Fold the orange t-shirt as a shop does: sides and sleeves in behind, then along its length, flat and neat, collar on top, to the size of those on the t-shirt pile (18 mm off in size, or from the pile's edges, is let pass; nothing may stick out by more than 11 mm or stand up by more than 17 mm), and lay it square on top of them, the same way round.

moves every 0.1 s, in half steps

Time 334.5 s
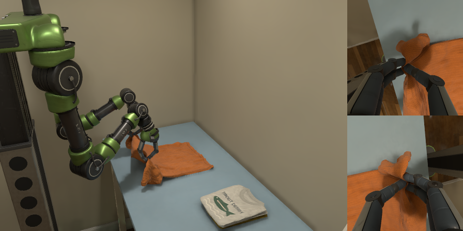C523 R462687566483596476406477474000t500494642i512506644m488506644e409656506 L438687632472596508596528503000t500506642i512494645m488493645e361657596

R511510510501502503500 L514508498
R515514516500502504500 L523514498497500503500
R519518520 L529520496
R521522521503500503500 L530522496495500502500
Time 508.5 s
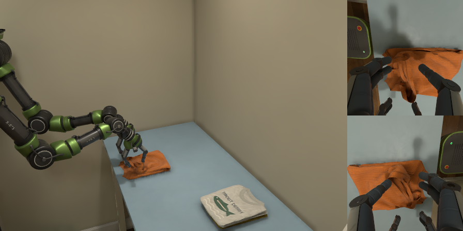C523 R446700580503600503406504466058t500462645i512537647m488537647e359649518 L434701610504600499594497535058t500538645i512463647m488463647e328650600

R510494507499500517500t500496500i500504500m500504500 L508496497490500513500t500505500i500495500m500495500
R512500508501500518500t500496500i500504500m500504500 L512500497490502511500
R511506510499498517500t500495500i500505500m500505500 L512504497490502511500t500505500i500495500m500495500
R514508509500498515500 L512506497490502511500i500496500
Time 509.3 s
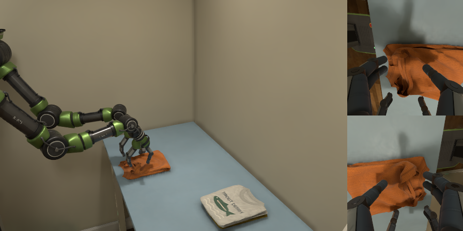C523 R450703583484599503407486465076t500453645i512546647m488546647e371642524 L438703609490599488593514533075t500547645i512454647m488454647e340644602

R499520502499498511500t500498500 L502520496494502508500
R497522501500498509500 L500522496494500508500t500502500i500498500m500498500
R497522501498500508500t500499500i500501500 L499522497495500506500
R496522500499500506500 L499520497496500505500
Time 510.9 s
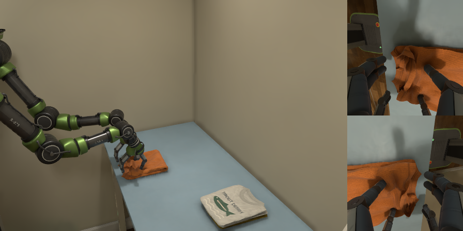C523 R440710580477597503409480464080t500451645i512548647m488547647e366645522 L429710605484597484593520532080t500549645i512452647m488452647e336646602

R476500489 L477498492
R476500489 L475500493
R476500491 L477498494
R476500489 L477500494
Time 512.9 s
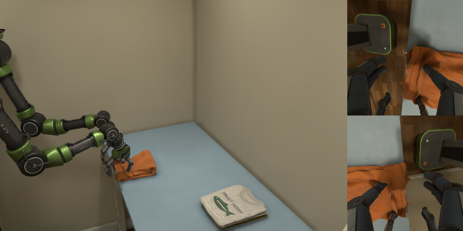C523 R424709572478598502409480464076t500453645i512546647m488546647e352653512 L413709600485598484593520532076t500547645i512453647m488453647e319653600

R496484498499500493500t500507500i500495500m500495500 L496484500t500495500i500504500m500504500
R498482499499500493500t500503500i500497500m500497500 L497484501506500496500t500488499i500510499m500509499
R502482501499500493500t500504500i500497500m500497500 L502482501504500495500t500498500i500501500m500501500
R508482502499502493500t500509500i500493500m500493500 L507482503507500494500t500492500i500506500m500506500
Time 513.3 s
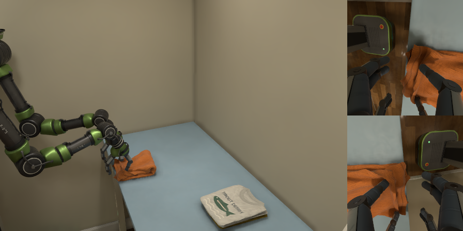C523 R424706573482598502408484464068t500457645i512542647m488543647e350653512 L413706601487598487593516532064t500540645i512459646m488458647e317654599

R514482504500502491500t500502500i500498500m500499500 L513482506507498494500t500503500i500499500m500501500
R518482504500500491500t500507500i500494500m500495500 L518480508507498494500t500500501i500502500m500503500
R523482506500500491500t500499500i500499500m500499500 L524480511505500494500t500502500i500501500
R527480508500500491500t500501500i500498500m500497500 L527480513505500494500t500498500i500503500m500503500
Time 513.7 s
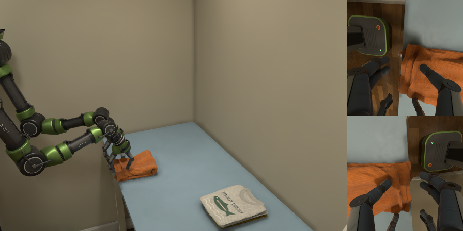C523 R428703573487599502407488465059t500462645i512538647m488539647e351653512 L417703602491599490593512533062t500540646i512461647m488461647e319653599

R529480509500500491500i500499500 L527482513507500494500t500495499i500503500m500503500
R529482509500500491500m500499500 L527482513507500494500t500498500i500503500
R521486507t500504500i500497500m500497500 L522486510505500494500t500495500i500504500m500504500
R514490504500500496500t500501500i500499500m500499500 L515490507t500501500i500501500m500501500
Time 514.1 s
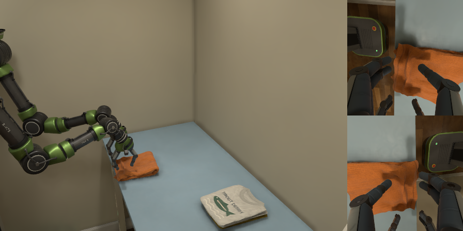C523 R433701575491600501407492465056t500464645i512536647m488537647e353652514 L421701604494600494594508534054t500536645i512464647m488464647e322652599

R508492502m500499500 L505494503t500501500
L502496501
hold
hold
R496500498t500499500 L496500498503500499500m500499500
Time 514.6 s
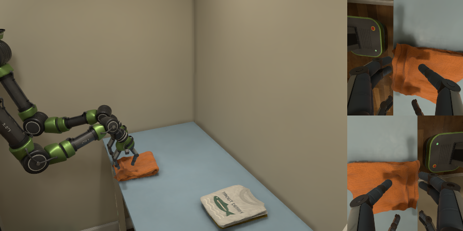C523 R434700575492600501407493465056t500463645i512536647m488536647e354652515 L422700605495600494594507534056t500537645i512464647m488464647e322652600

R494500499499500497500t500497500i500503500m500502500 Lt500503500i500497500m500497500
R490502498501502494500 L492500498503500495500
R488502497502502492500t500496500i500504500m500504500 L490502498503500493500t500504500i500496500m500496500
R485504493503502488500t500496500i500504500m500504500 L486504498505500489500t500504500i500496500m500496500
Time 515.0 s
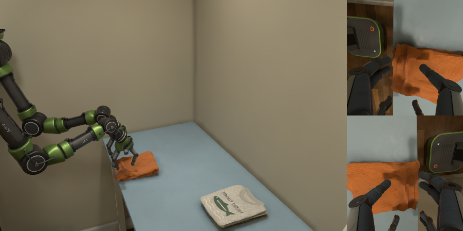C523 R433701575495600501406495466061t500461645i512538647m488538647e352653514 L421701605497600496594505534061t500540645i512462647m488462647e320653599

R484506492504500486500t500496500m500504500 L485506495506500487500t500504500i500496500m500496500
R482510492505500485500t500495500i500505500m500505500 L482510496507498485500t500505500i500495500m500495500
R481512493505500485500 L485510495507498485500
R483512494504500482500t500495500i500506500m500505500 L484512497509500485500t500505500i500495500m500495500
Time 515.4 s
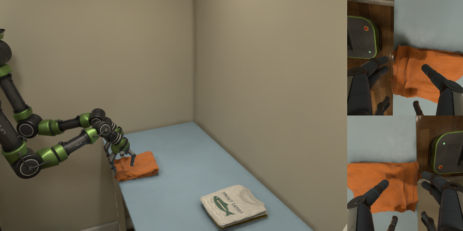C523 R430702574503600504406504466071t500455645i512543647m488543647e347655510 L419702604505600499594496535071t500545645i512457647m488457647e314655599

R484512492504500482500i500504500 L486512496508500484500
R482514492504500482500t500495500i500505500m500506500 L486514498508500484500t500505500i500495500m500495500
R482514492506502483500 L486514498508500482500m500496500
R482518492507502481500t500495500i500505500m500506500 L486516498508500482500t500505500i500494500m500494500
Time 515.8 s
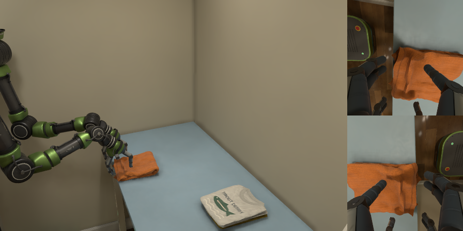C523 R428705573513599506407515466081t500450645i512548647m488548647e340656505 L417705604514599504593485534081t500550645i512452647m488452647e306656598

R482520492507500479500t500496500i500504500 L486518498511500481500i500496500m500496500
R482522492506500478500t500495500i500506500m500505500 L486522498509500480500t500505500i500495500m500495500
R482522492506500477500t500496500 L486522498510500478500i500496500m500496500
R484524492506500477500t500496500i500504500m500504500 L486524498510500478500t500504500i500496500m500496500
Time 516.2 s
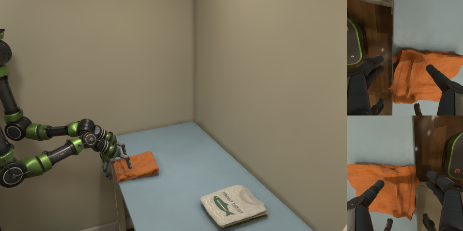C523 R425708572526596509409527468091t500445645i512554647m488554647e334657500 L415708604526596509590473533091t500555645i512447647m488447647e299657598

R485524495508500477500t500496500i500503500m500504500 L487524499510500478500t500504500i500496500m500496500
R489524495507500479500 L492524498509500480500
R491522496507500479500i500502500 L494522499507500479500
R495520497507500479500 L496520500507500479500
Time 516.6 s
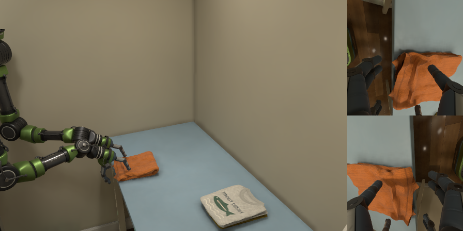C523 R424712571538592513414540469098t500442646i512556647m488557647e330657495 L414712604537592514586460532098t500558646i512443647m488443647e293657599

R496520498507500481500 L496522500507500481500
R498520499507500481500 L496520500508500482500
R496520500508500482500 L497520501508500482500i500499500
R496520498508500482500 L497520501507500481500
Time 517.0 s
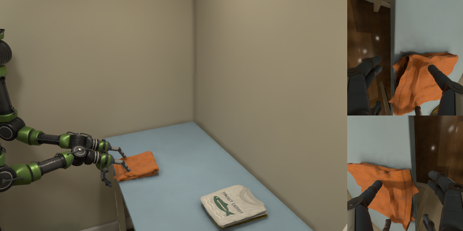C523 R424716571548586517419551471098t500442646i512557647m488557647e328657493 L414715604547586518581450530098t500558646i512443647m488443647e290657599

R496518498506498483500 L498520499507500481500
R498516499506498483500 L498516499506500483500
R497514501504500486500 L500512500506500487500
R497510501505500489500 L500508500504502491500
